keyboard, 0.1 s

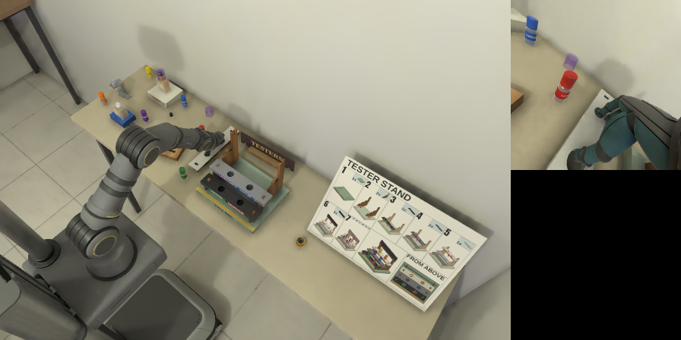R -150 1155 889, -14 99 10, 63 1 78, 37, tips 13 6 105, 13 73 106, 5 37 55. Base. Camera 1171, 0 83 56, 100 0 0

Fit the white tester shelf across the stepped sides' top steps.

> r5 x15
